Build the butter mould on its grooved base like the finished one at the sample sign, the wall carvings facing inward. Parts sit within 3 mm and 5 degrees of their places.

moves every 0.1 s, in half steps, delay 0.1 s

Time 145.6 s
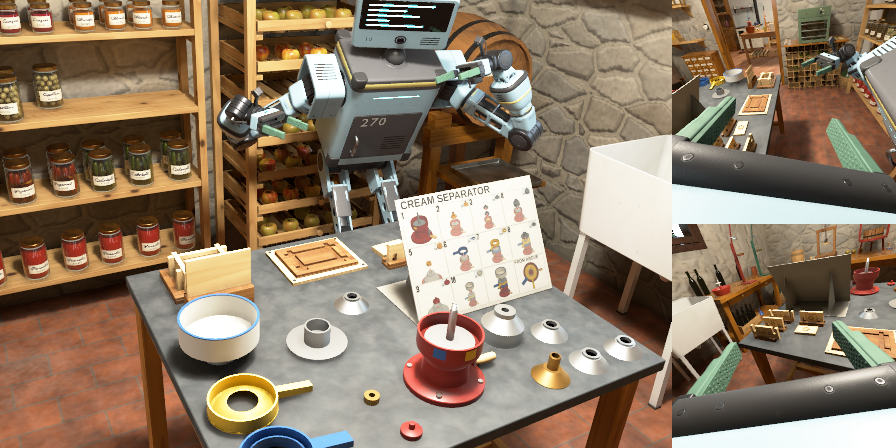C527 R474662724583512446446496416110e421697818 L591627766417519447454531583110e674682809

hold
R513506489501502502500
R531514471504506505500
R552524452507508510500
R566534437511512513500
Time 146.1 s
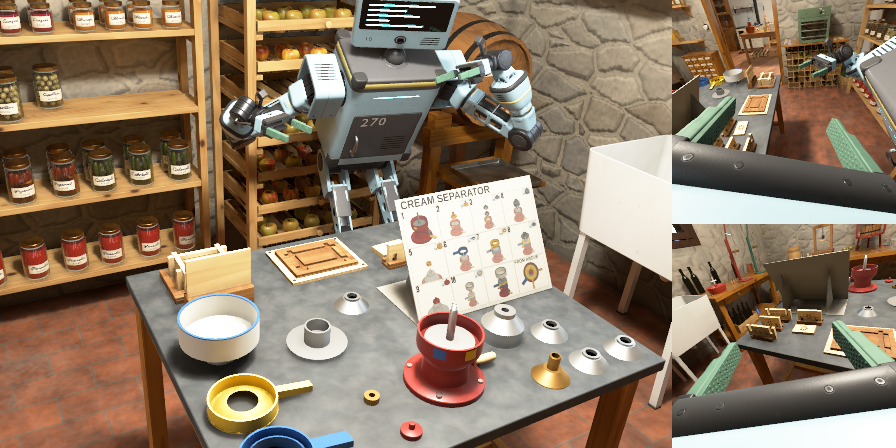C527 R478664720581515444444497417110e420696816 L591627766417519447454531583110e674682809

R576538430512514513500
R576538430512514513500
R560530445509512510500e477436421
R533518471504508505500e498484454
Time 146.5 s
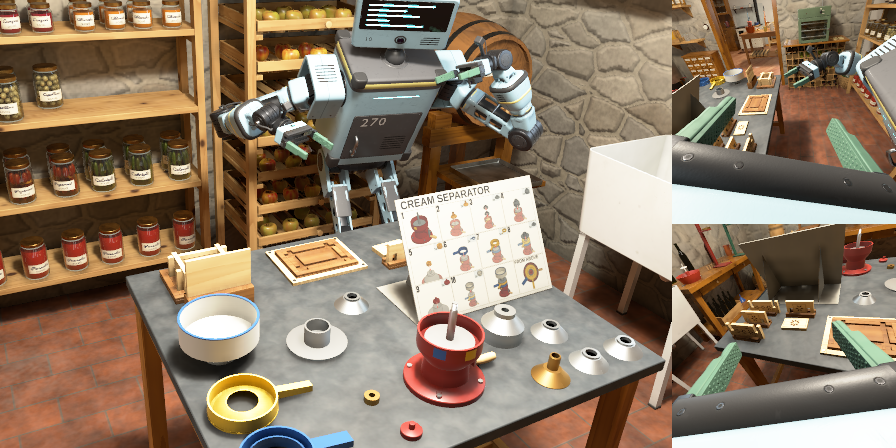C527 R494672705574528439437498422110e411680801 L591627766417519447454531583110e674682809

R515508487503504503500e509516474
R503506491503504503500e519542481
R494508489501506504500e541584485
R500508487e569618474
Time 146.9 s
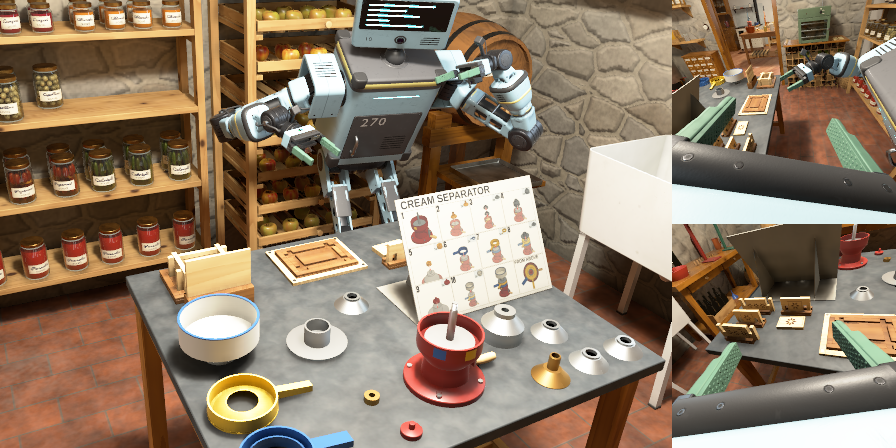C527 R497674702571531437434498425110e412682794 L591627766417519447454531583110e674682809

R520504490503500501500e590620453
R528502489e573580452
R522504489e540536468
R512506490503502501500e521514481
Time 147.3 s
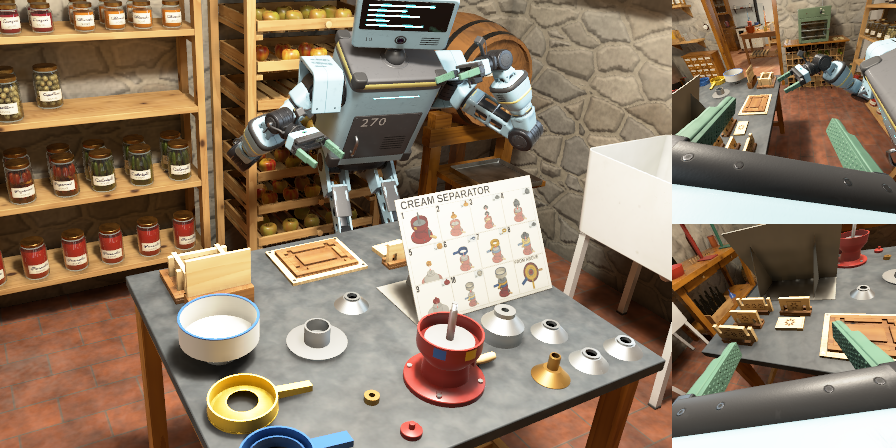C527 R500675699570533437434498425110e428704786 L591627766417519447454531583110e674682809

R510506491503502503500e522514483
R509506489e527520481
R511506488501502502500e534526481
R519510481503506503500e553534468
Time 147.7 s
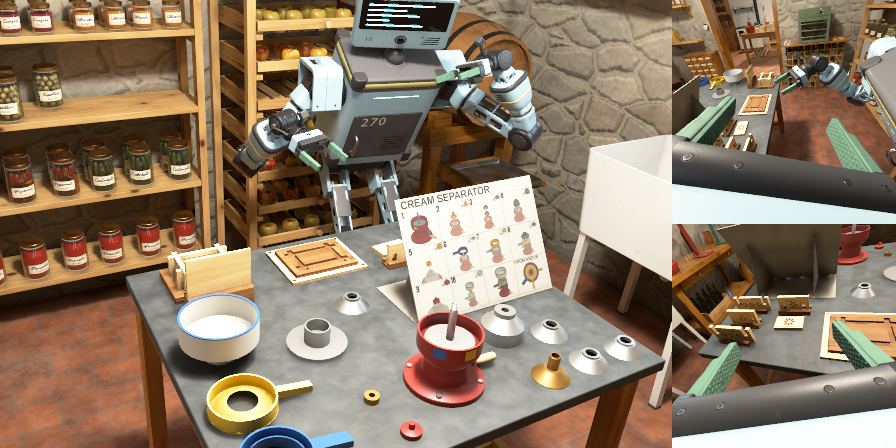C527 R503676697569535437433498426110e433708782 L591627766417519447454531583110e674682809

R542524461508510506500e601548441
R565538440512512511500e633550424
R577544431512512513500e637534429
R575546432514514512500e635522444
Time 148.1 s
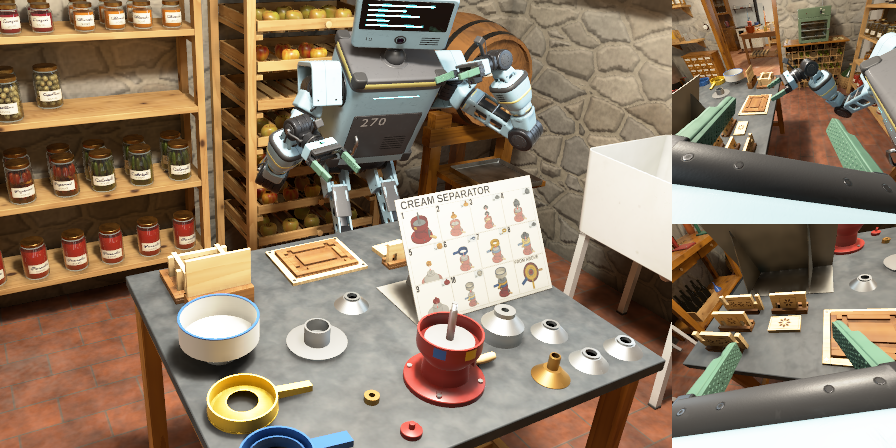C527 R513682688562543435428498431110e453717770 L591627766417519447454531583110e674682809

R571548433514516510500e640514458
R572550435514516510500e640506470
R572556435514514512500e638496479
R568556436514514510500e632488487
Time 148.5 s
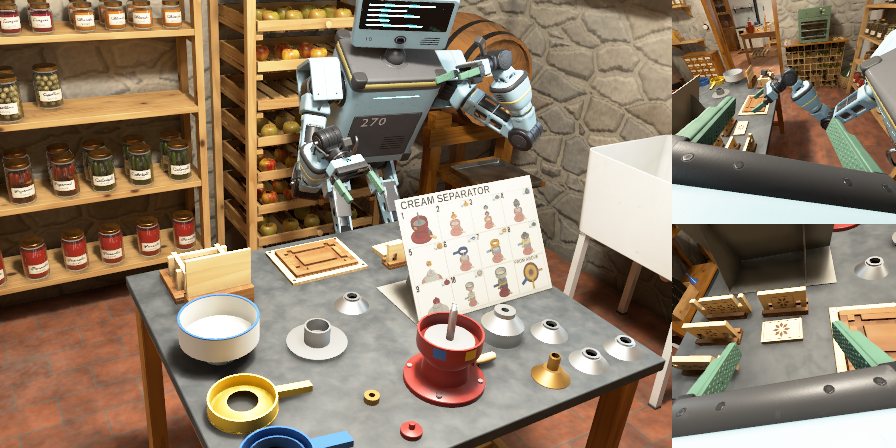C527 R529693673552554434421500438110e483720760 L591627766417519447454531583110e674682809

R562556443513514508500e622480495
R551550450513514508500e606474498
R538540463511510507500e575476499
R524528476506506505500e537486499
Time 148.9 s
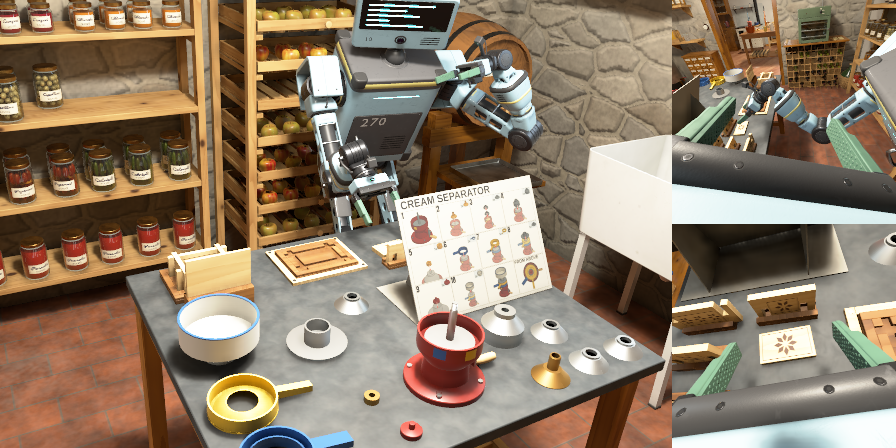C527 R543704662542564436416500445110e509716758 L591627766417519447454531583110e674682809

R507516489503504501500
hold
hold
hold
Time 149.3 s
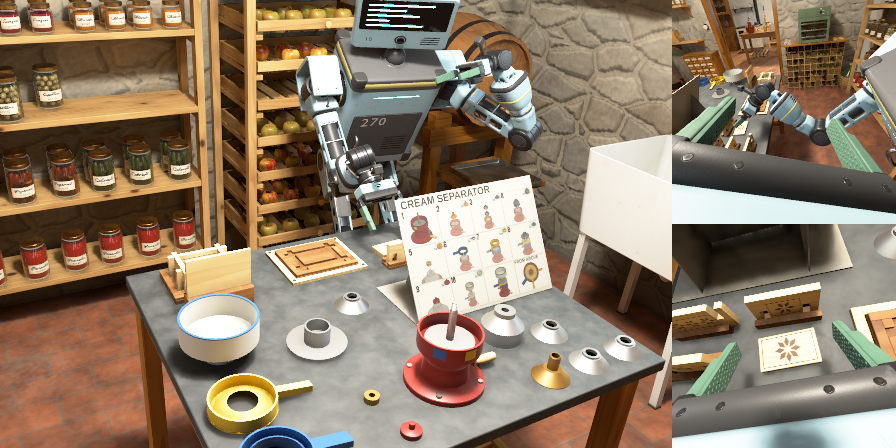C527 R544707660540566436415500447110e514714758 L591627766417519447454531583110e674682809

R503520497
R508538493498500501500
R510552491
R512556490
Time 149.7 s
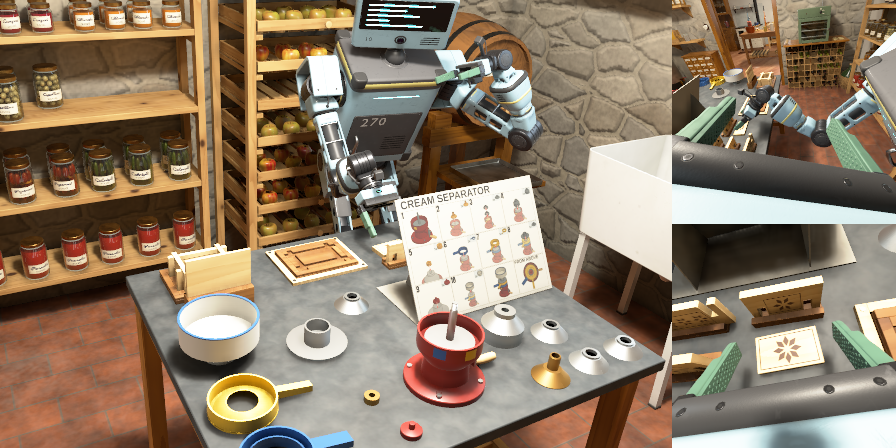C527 R546712659540565436415499447110e514715759 L591627766417519447454531583110e674682809

R510552491500502500500
R506542492
R503528495
R501516497
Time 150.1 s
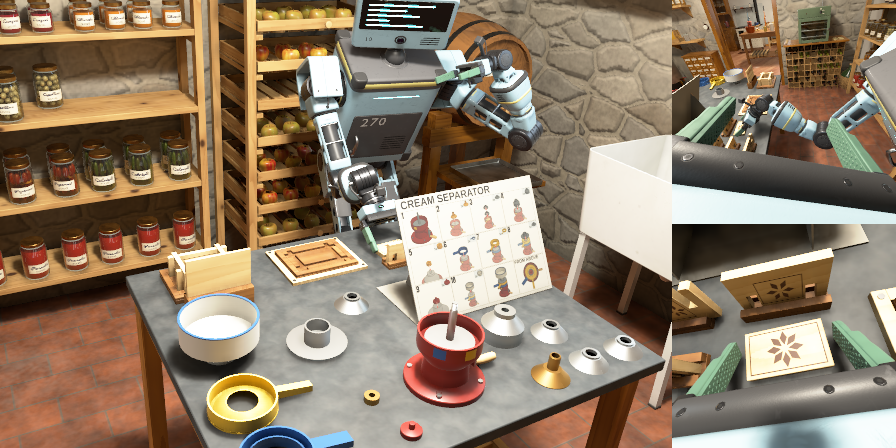C527 R547722657539566435415499448110e514717762 L591627766417519447454531583110e674682809

R501506497
hold
R500500500
R500500500500500500476
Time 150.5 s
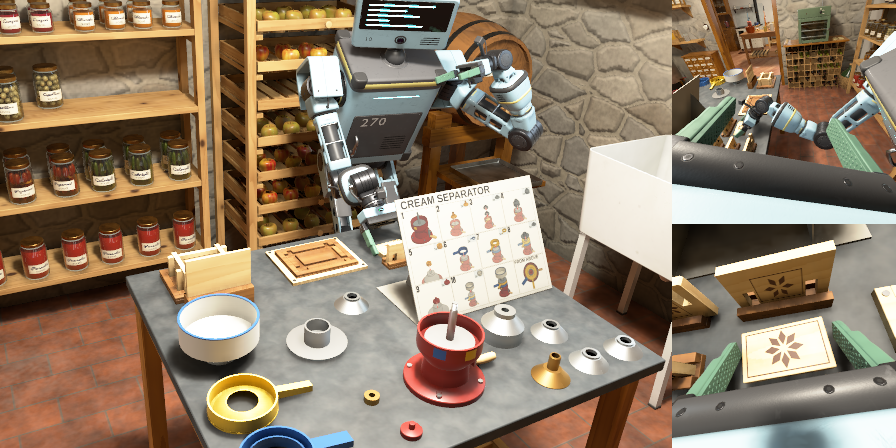C527 R547724657539565435415499448110e514717762 L591627766417519447454531583110e674682809

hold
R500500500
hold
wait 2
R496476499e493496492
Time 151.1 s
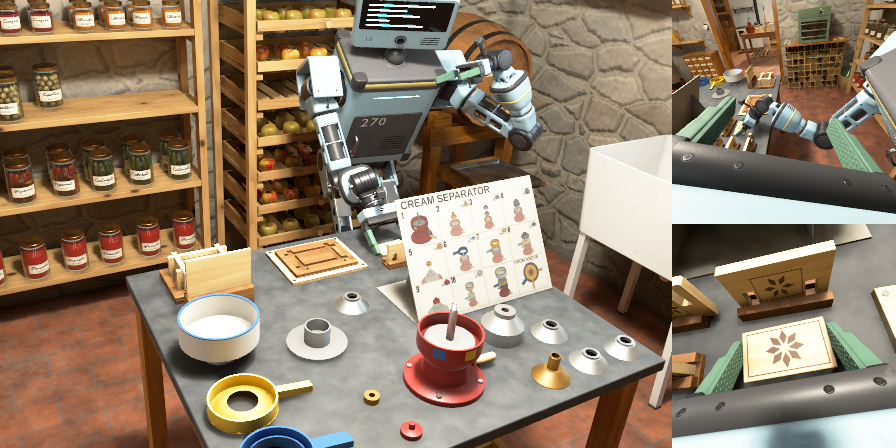C527 R547724657539565435415499448097e514717762 L591627766417519447454531583110e674682809

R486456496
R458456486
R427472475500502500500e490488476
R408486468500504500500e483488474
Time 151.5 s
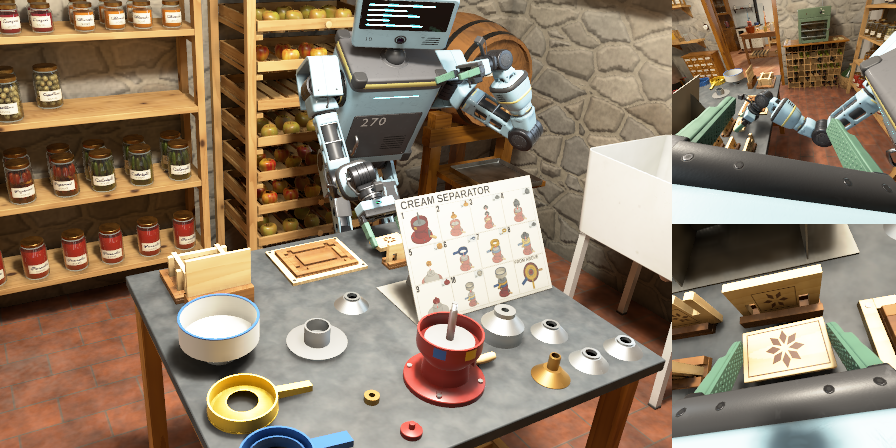C527 R543717655539565435415499448098e512715759 L591627766417519447454531583110e674682809

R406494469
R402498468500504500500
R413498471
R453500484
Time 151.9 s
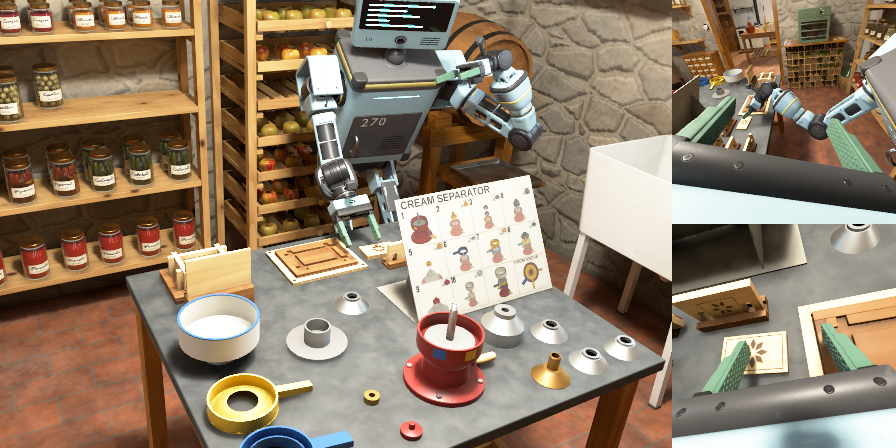C527 R523715649538565434414500450086e506713753 L591627766417519447454531583110e674682809

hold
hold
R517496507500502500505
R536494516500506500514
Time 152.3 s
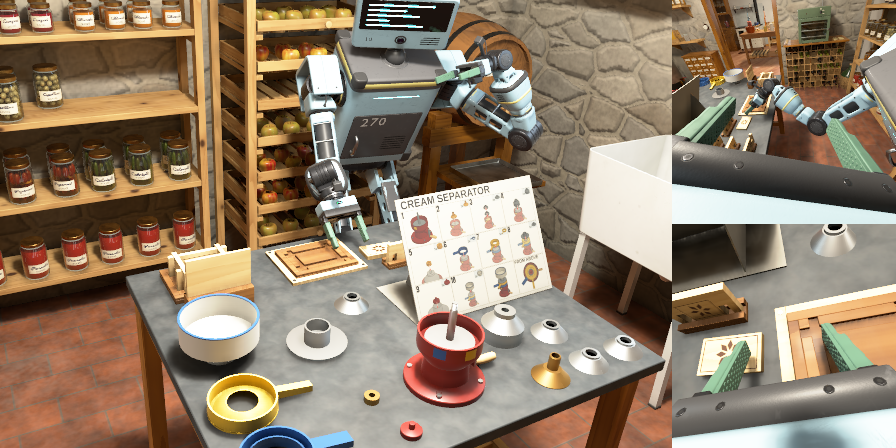C527 R517715646538565434413500450086e503712752 L591627766417519447454531583110e674682809

R556490524500508500500
R568486529500510500507
R565486527500510500500
R555488522500508500503
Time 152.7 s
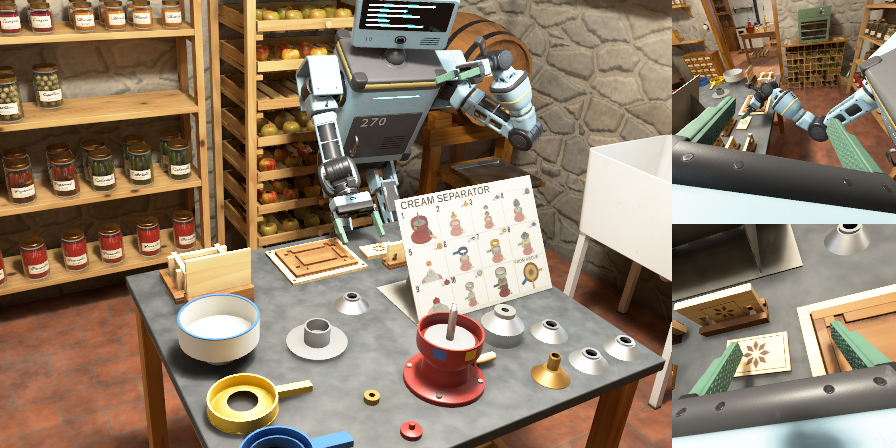C527 R528713651534565432411500455107e511714756 L591627766417519447454531583110e674682809

R541492516500506500500
R527496512
R515498508502502499500
Re497500499
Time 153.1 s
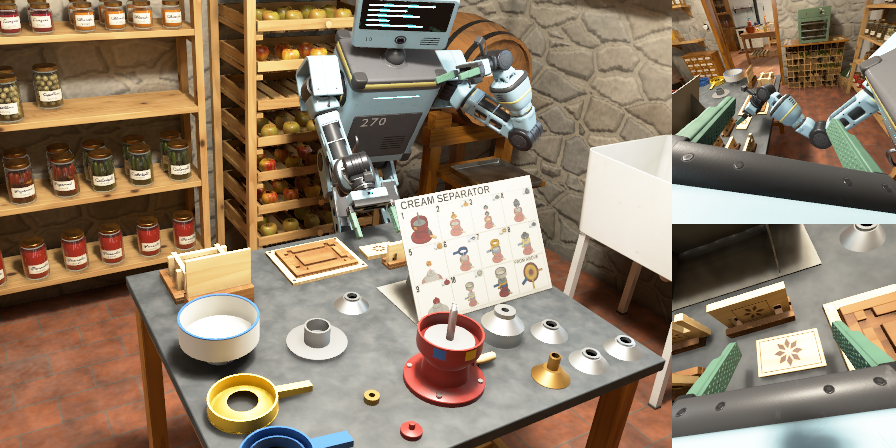C527 R537711655531565431409500459110e518713760 L591627766417519447454531583110e674682809

R500500500500500500500
hold
R499502498
R499514496
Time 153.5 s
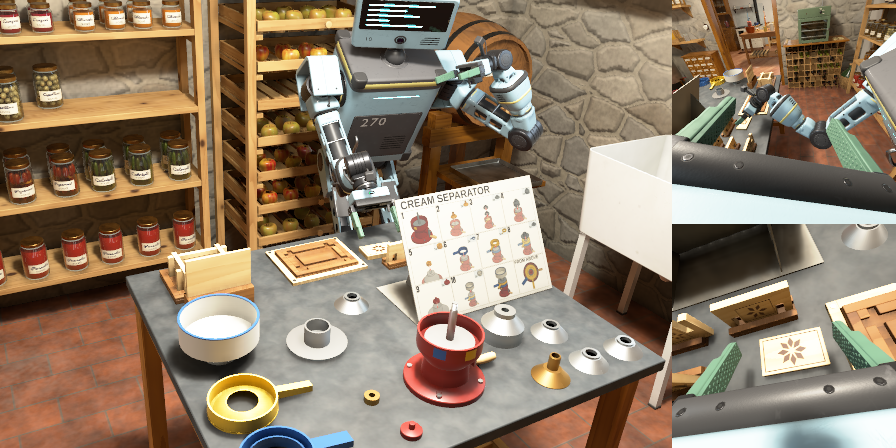C527 R538711655531566431409500460110e518714760 L591627766417519447454531583110e674682809

R498526494
R498540492499500503500
R499544492
R500540494
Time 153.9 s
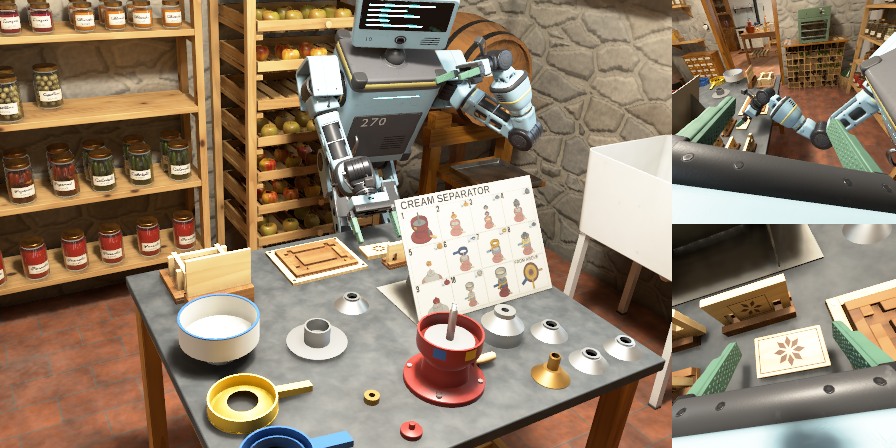C527 R537716654530565431409499460110e517715761 L591627766417519447454531583110e674682809

R501532496
R501522497
R501512497
hold
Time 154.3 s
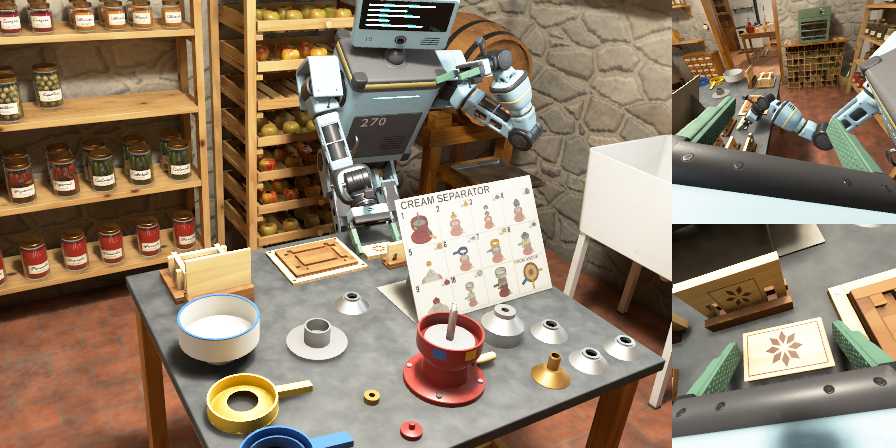C527 R538723653530565431409499459110e516716762 L591627766417519447454531583110e674682809

hold
R500500500500500500476
hold
hold
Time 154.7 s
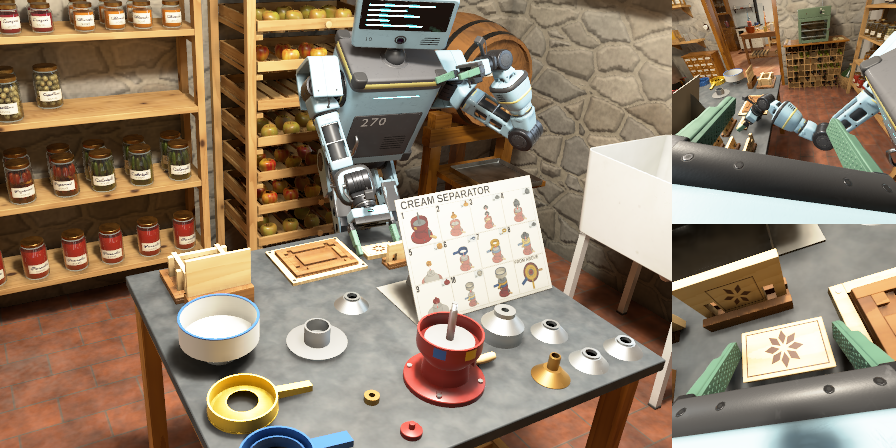C527 R538724653530565431409499459104e516716762 L591627766417519447454531583110e674682809

hold
hold
hold
R496476499
R486456496e491490480
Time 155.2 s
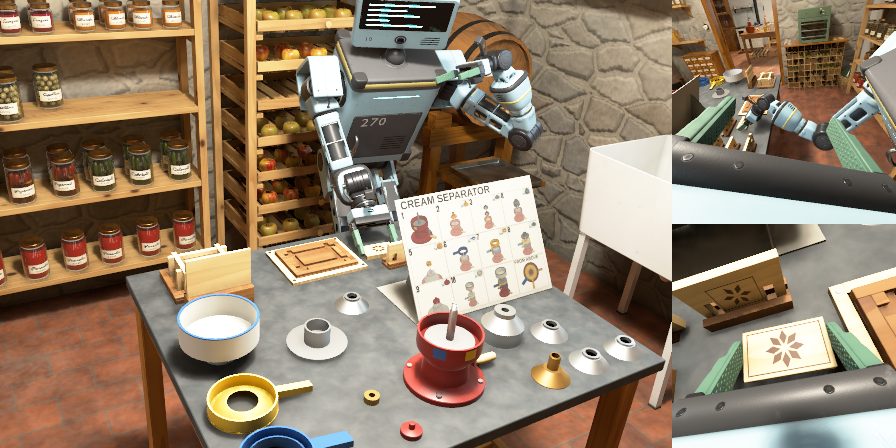C527 R538723653530566431409499459097e516716762 L591627766417519447454531583110e674682809

R457456484500498500500
R427472475502494499500
R408484468
R404492468499496498500
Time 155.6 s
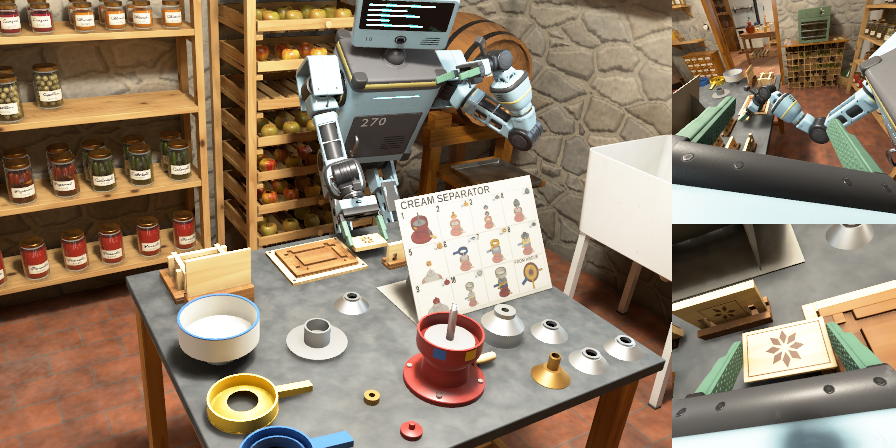C527 R526715649532566432410499457097e511714756 L591627766417519447454531583110e674682809

R404496468499494498500
R404498468500494500500e435486468
R411498470e438484471
R421500475500498500500
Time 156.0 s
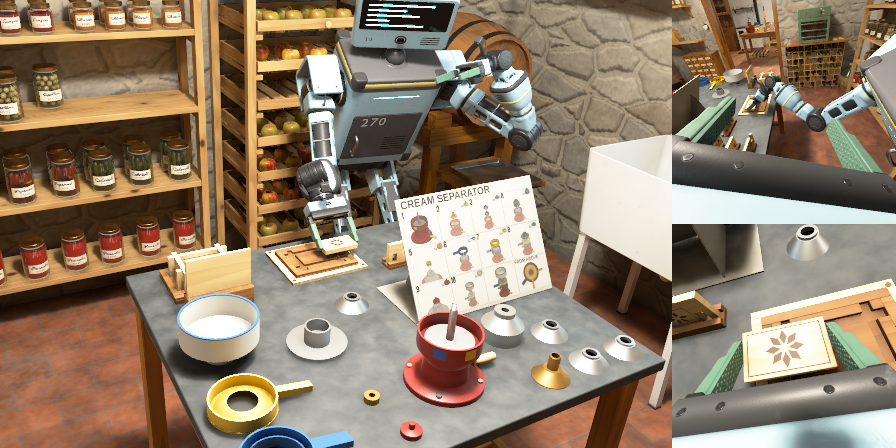C527 R505715642535566433411500454097e499711749 L591627766417519447454531583110e674682809

R441498481
R460500487500498500500
R481500493
hold
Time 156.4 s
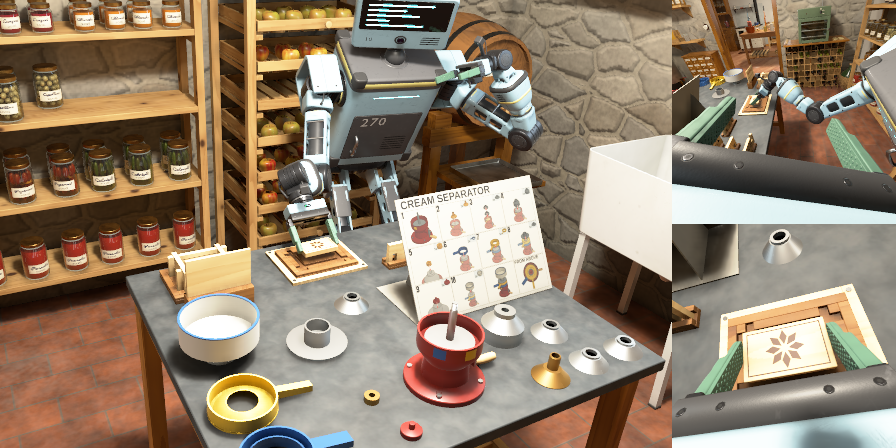C527 R494715638536566434412500453097e490707745 L591627766417519447454531583110e674682809

hold
R501508497
R503516495
R503518495498500501500
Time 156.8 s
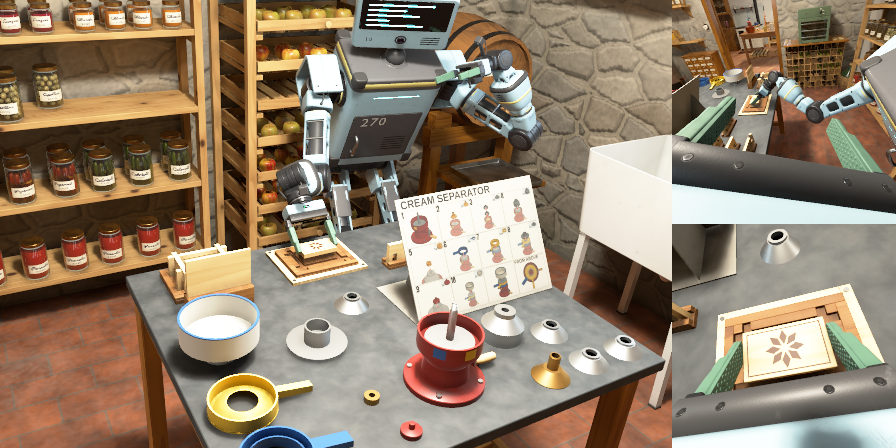C527 R494716638536566434412500453097e490707744 L591627766417519447454531583110e674682809

R501514497
R502510499
R500506500
R500504500
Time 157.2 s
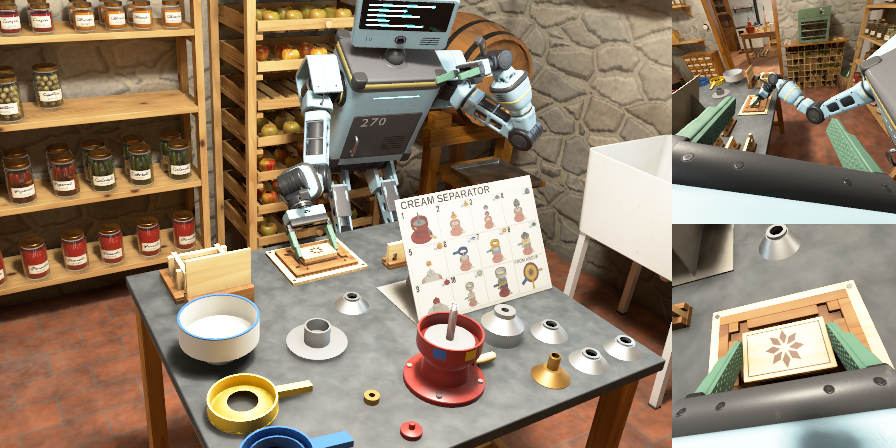C527 R494718637536565433412499453097e490708745 L591627766417519447454531583110e674682809

hold
hold
R500500500502500499513
hold
R500500500500500500500
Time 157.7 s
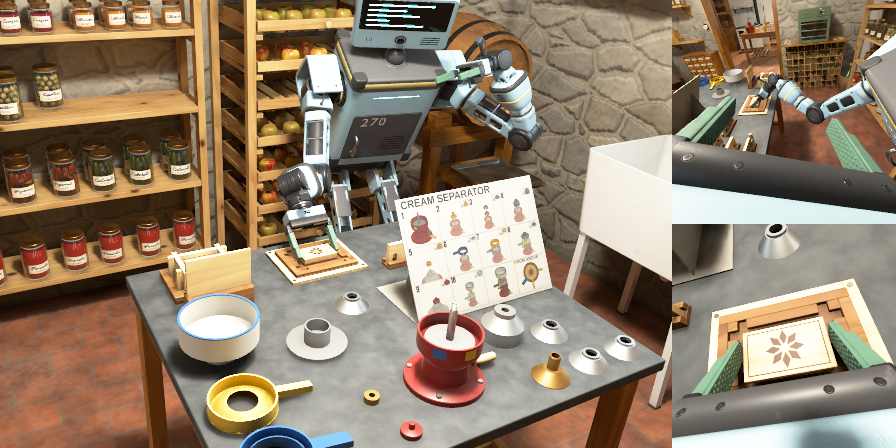C527 R494719637536566433412500453108e490708745 L591627766417519447454531583110e674682809

hold
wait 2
R500478500 L498522482504500499495
R500454500 L497546463508500498486
R500432500 L495566445513500496500
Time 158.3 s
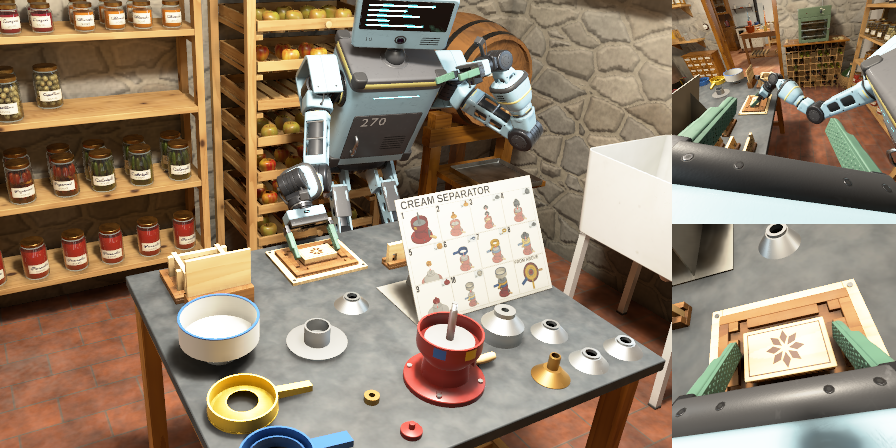C527 R494717637536565433412500453110e490707745 L591629764417520447454531583105e674683809

R500424500 L494578435515500495491
R500422500 L493586431515500495500
R501430502 L493588431515500495491
R500444500 L494586428517498495500
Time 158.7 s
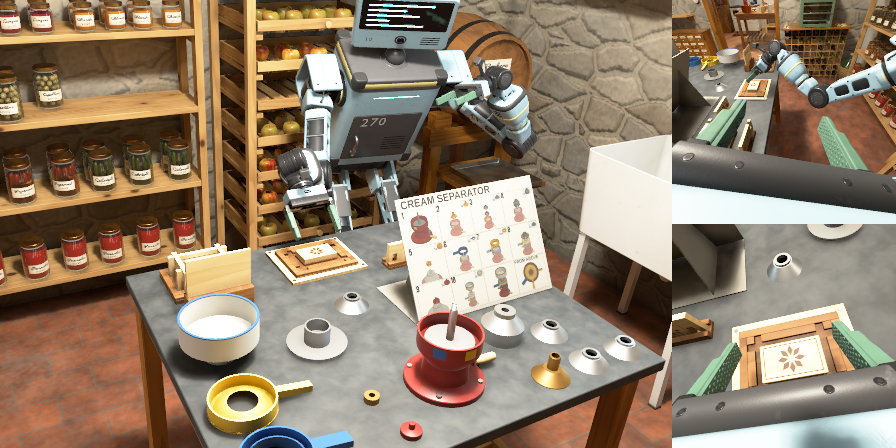C527 R494702637536565433412500453110e491702740 L589645751418527450455523586087e670691810

R500462500 L494586428517498493491
R500482500 L494586428515498493500
L494586428515498493491
L494586428517496493500
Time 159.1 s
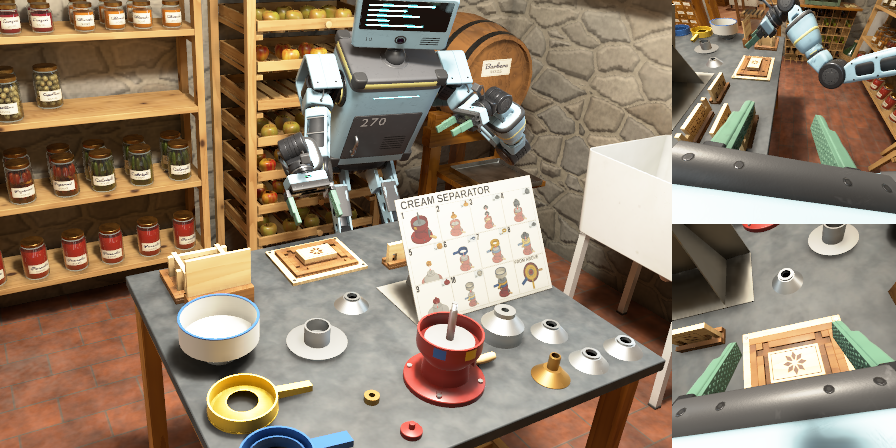C527 R495693637536565433412500453110e491698737 L587664736420537453456515588069e664696808

L494584428515496493491
L494584428515496495500
L494584428515496493492
L495578432515496493500
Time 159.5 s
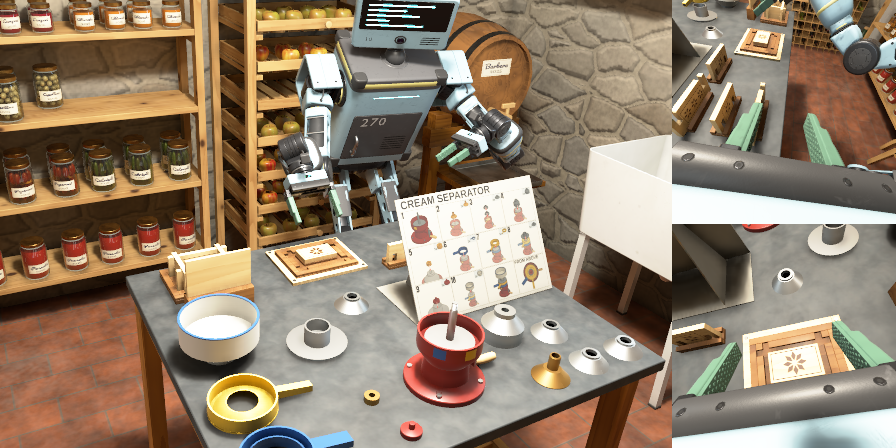C527 R494693637536565433412500453110e491698737 L586683720422546457455507589051e658699803

L495568439513496494497
L496550453509498495500
L499534469505498496500
L501516483
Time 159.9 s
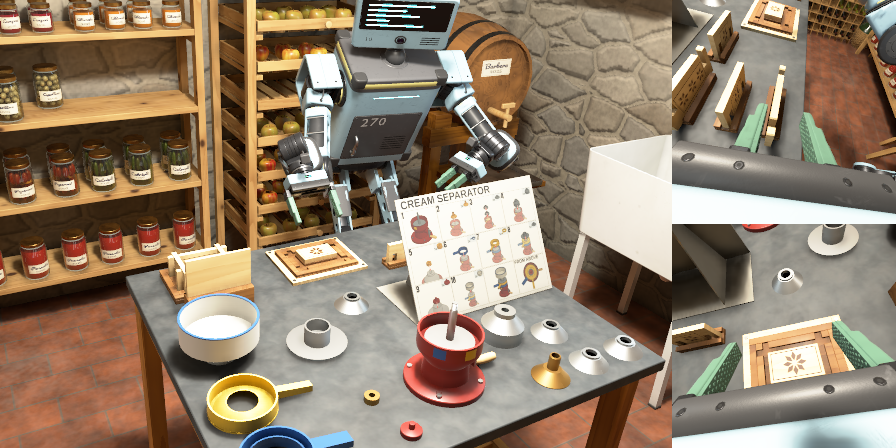C527 R494693637536565433412500453110e491698737 L584698708425554461454500589040e652699796

hold
hold
hold
L487514494
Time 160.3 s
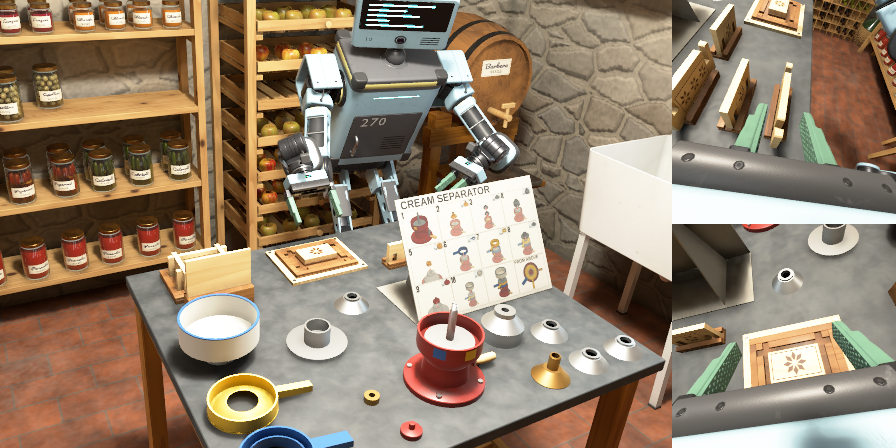C527 R495693637536565433412500453110e491698737 L584700706426555460453500588040e651699795

L473530488
L463542482
L462542481500500500496
L467540481
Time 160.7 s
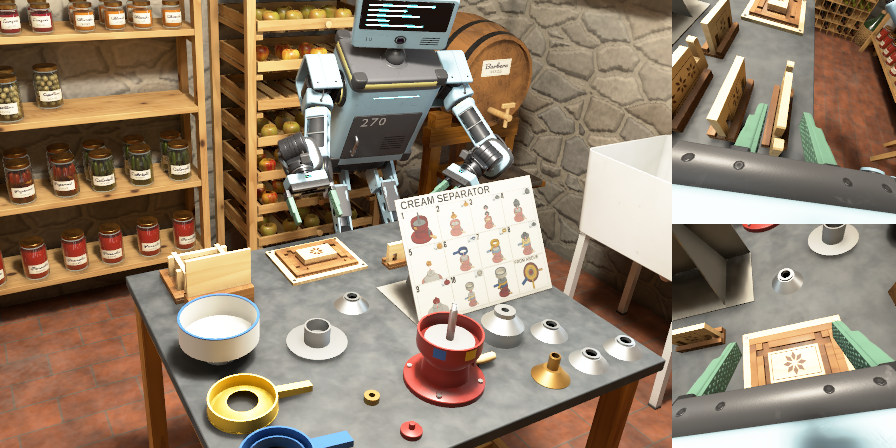C527 R494693637536565433412500453110e491698737 L578707703426555461453500588039e647700794

L472532486500498500494
L482522489
L489512493
hold
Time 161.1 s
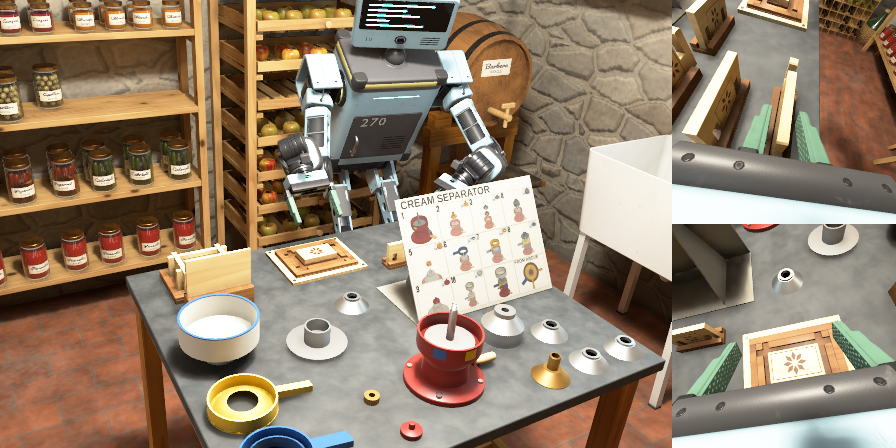C527 R494693637536565433412500453110e491698737 L573713700426555460452500588030e642702792

L498502501
L498500501500500500470
hold
L500500500
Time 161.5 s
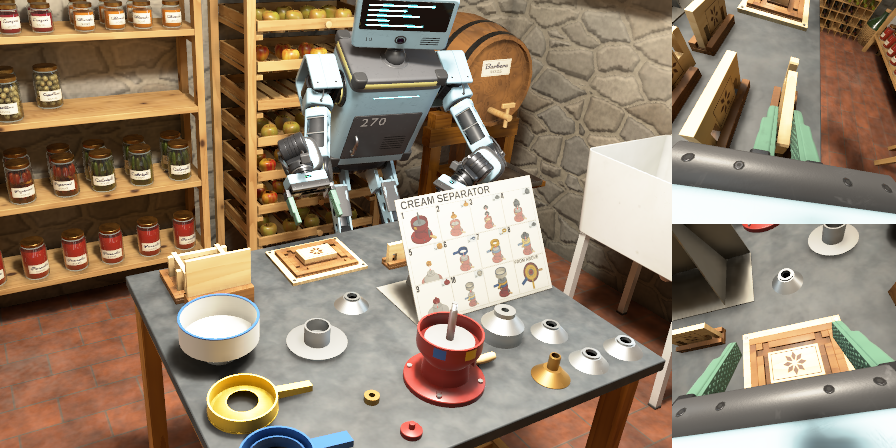C527 R495693637536565433412500453110e491698737 L573713700426555460452500588012e641702792

hold
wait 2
R500478500 L503476501
R500452500 L508452504501502502500e504488492
R498426501 L528440514501504504500
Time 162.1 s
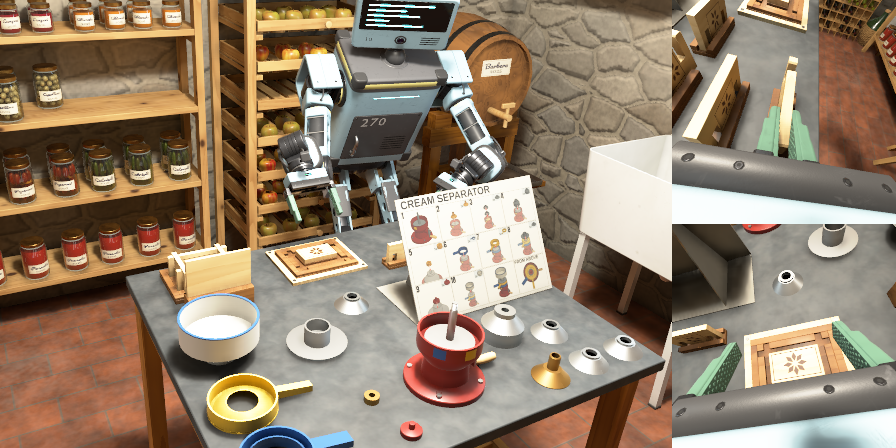C527 R494690637536565433412500453110e491697736 L573710700426555460453500588011e642702791

R500416500e491454471 L548442527504506505500
R503414501 L570448534506508505500
R501426502 L578456540506512505500
R500444500 L578462540506512506500
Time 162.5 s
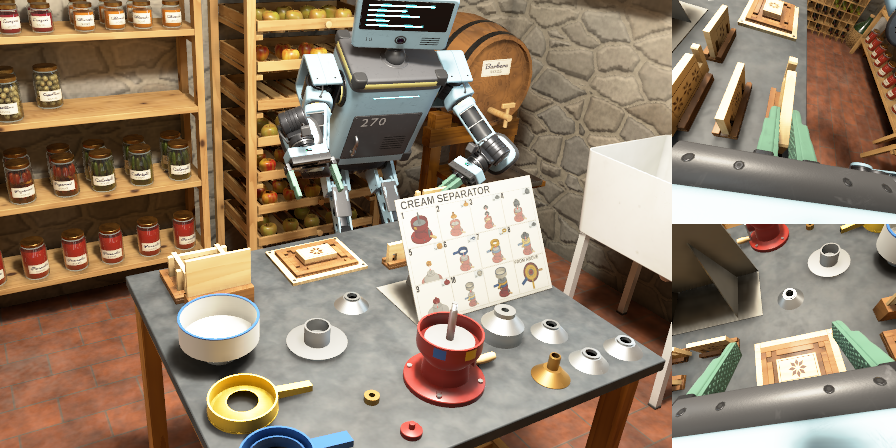C527 R495672637536565433412500453110e490688731 L585699706423554465457496590011e648698793

R500462500 L570468534506510506500
R500482500 L552476525505508503500
L535484516503504501500
L516492510503502501500
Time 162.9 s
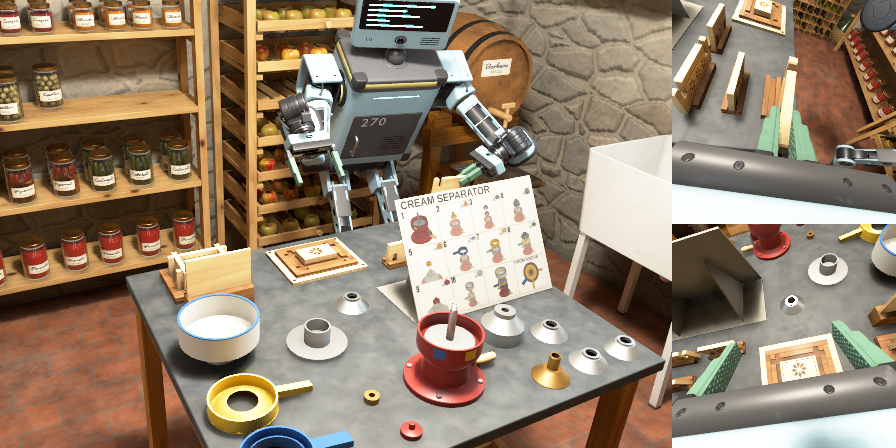C527 R495665637536565433412500453110e490682728 L598692712419552473463491592011e657695797

hold
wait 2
R500498500
B500498500
B501496501
